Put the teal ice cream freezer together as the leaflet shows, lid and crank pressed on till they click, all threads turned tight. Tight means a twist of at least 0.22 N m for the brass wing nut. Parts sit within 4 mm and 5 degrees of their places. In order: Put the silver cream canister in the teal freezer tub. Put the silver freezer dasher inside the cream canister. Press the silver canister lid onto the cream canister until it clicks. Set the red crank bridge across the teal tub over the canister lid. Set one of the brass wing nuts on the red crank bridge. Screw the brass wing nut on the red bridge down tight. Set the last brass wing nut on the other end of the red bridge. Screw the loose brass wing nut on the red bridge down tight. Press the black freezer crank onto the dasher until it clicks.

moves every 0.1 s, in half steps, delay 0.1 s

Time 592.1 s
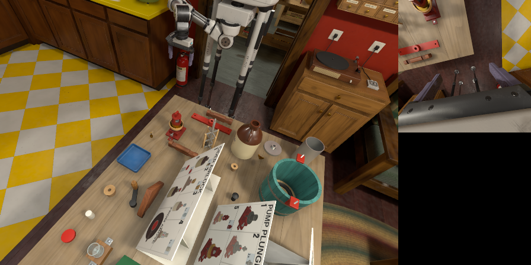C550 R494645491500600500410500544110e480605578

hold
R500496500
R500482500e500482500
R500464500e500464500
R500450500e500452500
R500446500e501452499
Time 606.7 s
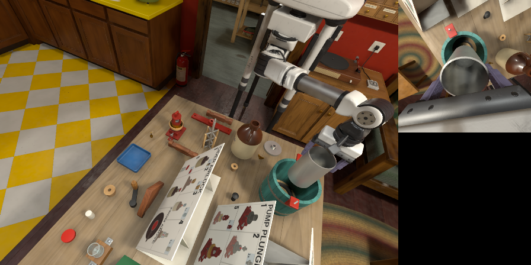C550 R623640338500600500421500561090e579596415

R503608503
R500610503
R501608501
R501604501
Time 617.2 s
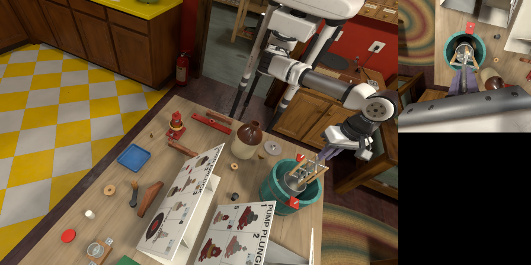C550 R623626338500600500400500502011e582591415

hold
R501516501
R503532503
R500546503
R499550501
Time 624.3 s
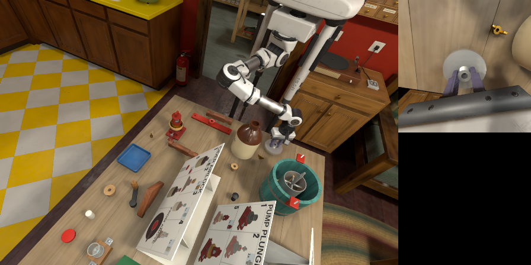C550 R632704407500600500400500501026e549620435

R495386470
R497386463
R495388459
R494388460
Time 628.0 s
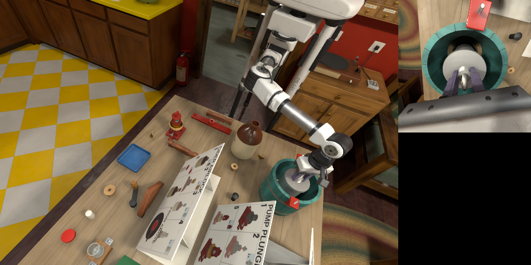C550 R623670338500600500400500502026e574612414

R500528500
R500534500
R499544499
R500544500
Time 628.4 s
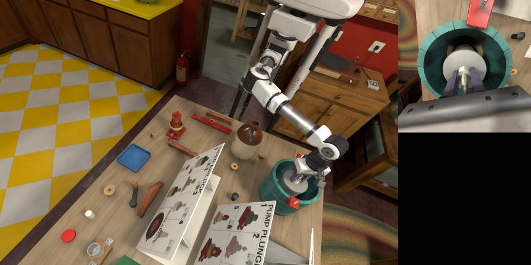C550 R623672338500600499400500502026e574612414

R499544499
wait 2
R500528497
R500514497503500500524
R500510497
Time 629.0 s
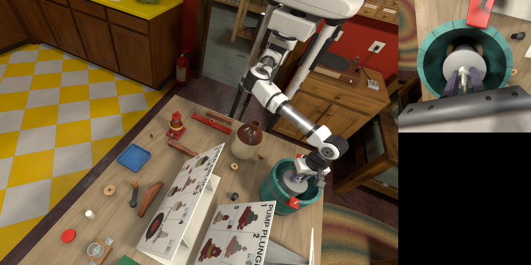C550 R623671338500600499400500502026e574612414

hold
hold
hold
R500510500
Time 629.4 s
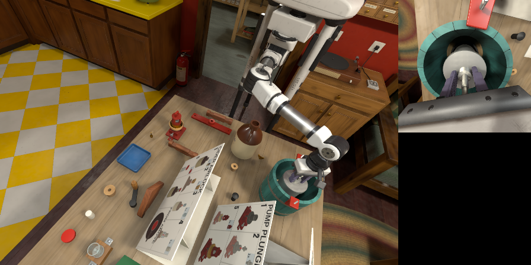C550 R623671338500600500400500502048e574612414

R499506501
R497480500
R497446500
R499406499500502500500
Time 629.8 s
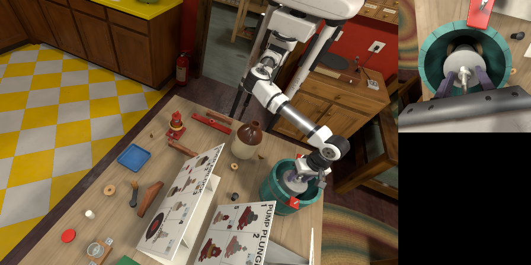C550 R623667338500600500400500502050e574610415

R500388503500506500500
R490398516500520500500
R475422534500534500503
R453456563500542500500
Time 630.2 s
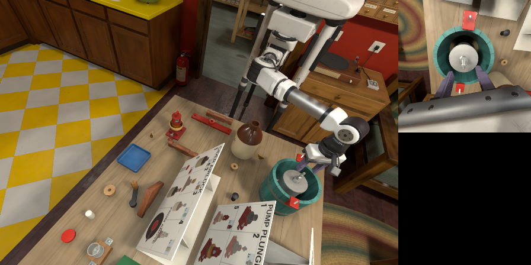C550 R621647341500600500401500515050e573600418

R437484584500544500504
R427498597500546500500
R426502598501546499503
R427500600501544499500
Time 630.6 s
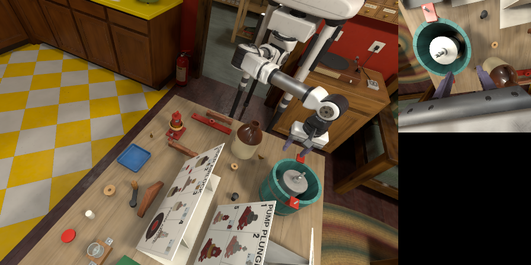C550 R607645359500600499410500545056e555596433

R429500598501544499500
R429500598503544500500
R427502597503544500503
R426502598500544500500e449482615
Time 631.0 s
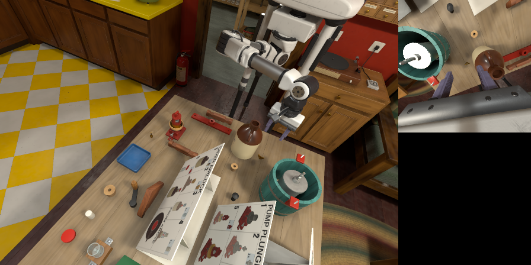C550 R593645379500600500428500570059e542594454

R427500600500544500500
R427500600501544499500
R429502595501544499504
R430508594501546499500
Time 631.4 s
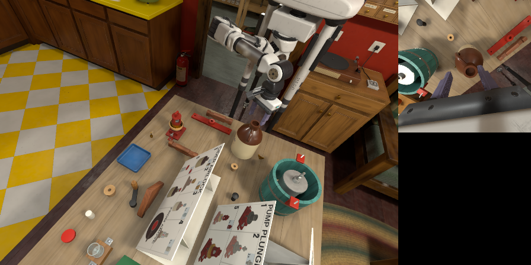C550 R579645399500600499453501588063e534591479

R432516593501546501500
R436528588501544501500
R439540583501542499500
R443552576501544499500
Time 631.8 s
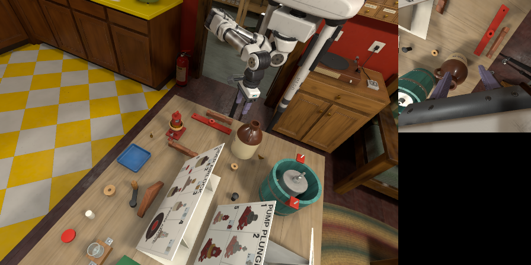C550 R566651417500600500482500598063e533593502

R447564571500544500504
R451576567501544501500
R453586566500544500506
R453590563500544500500
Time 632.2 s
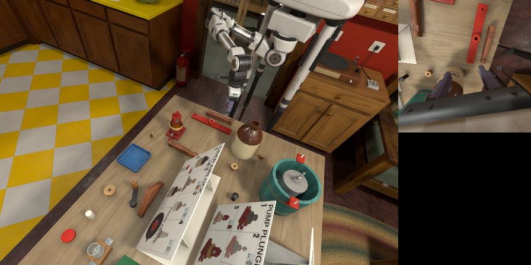C550 R554668433500600500518500598068e535599519

R454592561500544500507
R458594557500540500500
R465594550500536500500
R478584531501522501500
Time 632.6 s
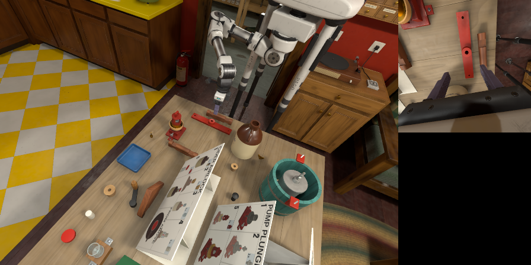C550 R547685443500600499541500591070e538608532

R490568513501510501500
R499544501
R500524500
R500510500
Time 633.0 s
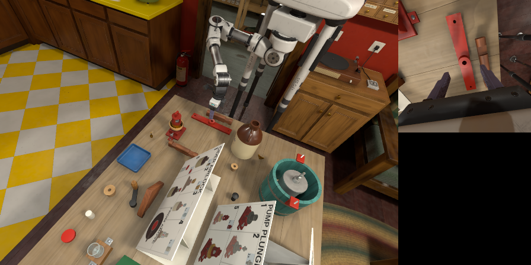C550 R546695445500600500545500589070e537612532

hold
R500502500
hold
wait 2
R500524500500500500494
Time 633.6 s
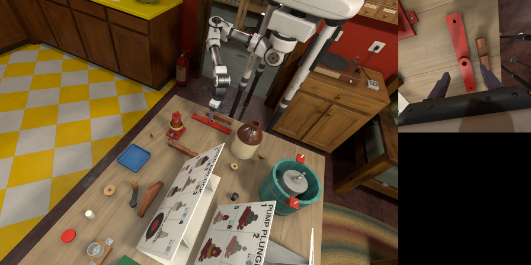C550 R546695445500600500545500589070e537613532

R497550500500500500488
R497568500
R499568501500500500484
R500562500
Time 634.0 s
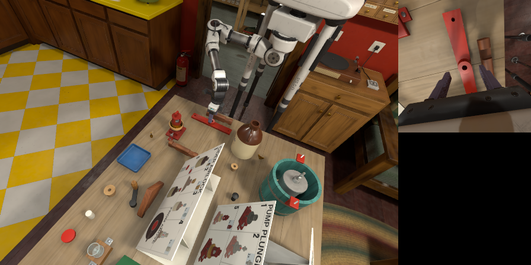C550 R545705445500600500545500589054e536619530

R499554501
R500534500
R500516500
hold
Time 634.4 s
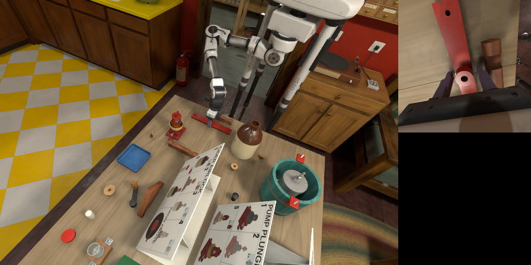C550 R545715445500600500545500589054e536623529

hold
R500500500500500500460
R500500500500500500460
R500500500500500500460
R500500500500500500460
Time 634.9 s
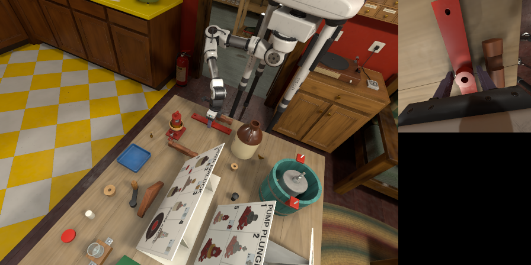C550 R545715445500600500545500589040e536623529

R500500500500500500490
R500500500500500500490
R500500500500500500490
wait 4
R500470500
R501436499500498500500
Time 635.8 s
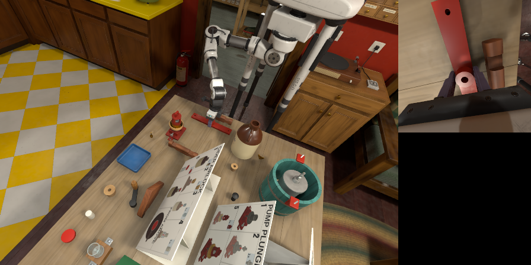C550 R545714445500600500545500589040e536623529

R507406484500486500500e500450500
R517394472500474500500
R526392456500462500500
R531396446500454500500
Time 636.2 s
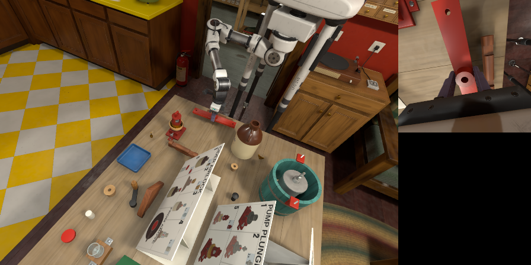C550 R548693440500600500531500595040e535611526

R535400442500448500500
R533400440500448500500
R535400442500448500500
R535402439500448500500
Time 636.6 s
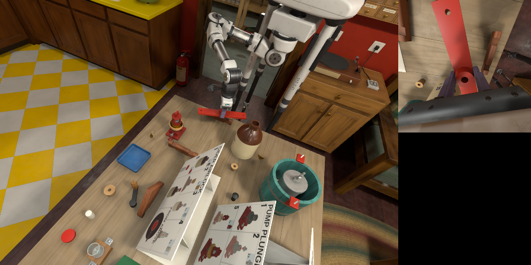C550 R555673428500600500494500600040e533602515

R538410436500448500500
R542420429500448500500
R547432420500448500500
R549442413499450499500
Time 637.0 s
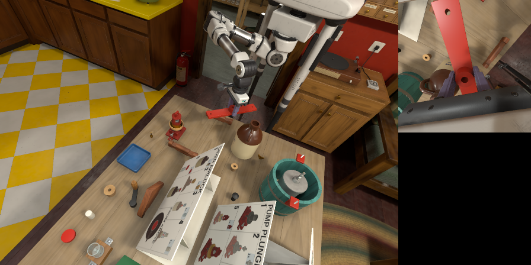C550 R563657413500600500458500591040e532596498

R553452409499450499500
R553460409499452501500
R547468423499460501500
R533476443500470500500
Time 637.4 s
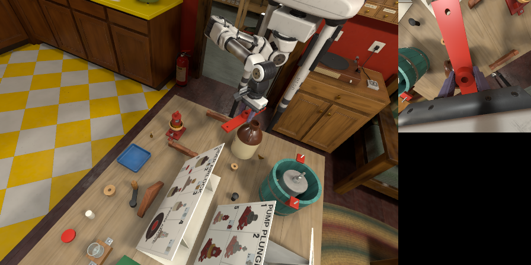C550 R574648396500600500431500572040e534594477

R518486470500484500500
hold
hold
hold
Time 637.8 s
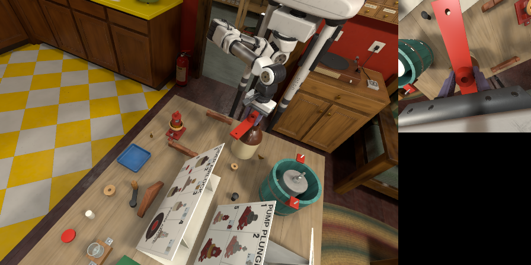C550 R576647392500600500426500567040e535594472

hold
B501500501
B505499509
B513496525
B522493543
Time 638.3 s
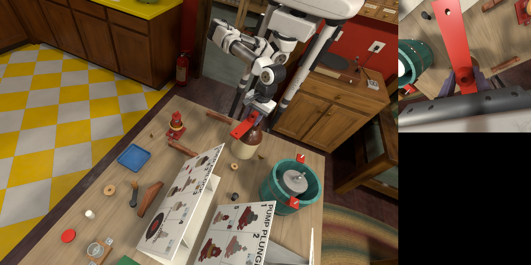C550 R577647390500600500425500566040e535594468

B530491557
B534490565
B535490566
R500498500 B531490561
